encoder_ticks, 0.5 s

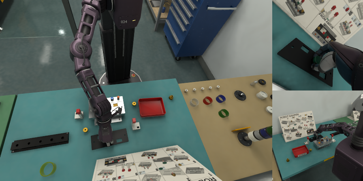R joints 75 33 -105 45 72 -33 41, 671 -291 19, 0 0 -100, 98 -19 0, 19, tips 12 22 104, 20 54 105, 5 55 105, -9 35 48, -18 34 43. Torso joints 692. Base. Camera 831 -291 749, -45 28 -85, 37 92 10
2904,2421,853,2558,2868,1676,2510,19,12,22,104,20,54,105,5,55,105,-9,35,48,-18,34,43,692,0,0,2048

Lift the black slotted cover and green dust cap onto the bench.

2903,2421,854,2557,2868,1676,2509,34,12,16,104,20,62,105,5,61,105,-9,34,51,-18,34,46,692,0,0,2048
